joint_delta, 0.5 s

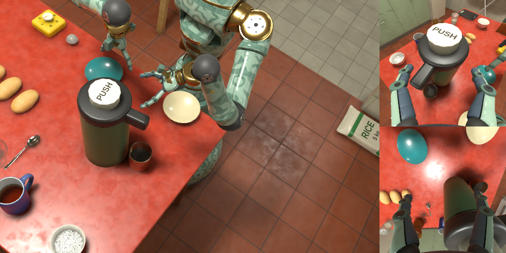R joints 99 32 -65 102 99 -115 -17, 386 -83 1039, 0 0 -100, 0 100 0, 83, tips 0 -50 96, 0 49 97. L joints 64 20 -15 116 62 -100 94, 449 55 1087, 53 -64 -56, -78 -63 -2, 82, tips 0 47 96, 0 -46 97. Torso joints 314. Camera 936 370 1918, -49 -17 -85, -56 81 16

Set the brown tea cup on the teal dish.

R500499500498500500499500 L284595612517614570258501t500501500i500499500
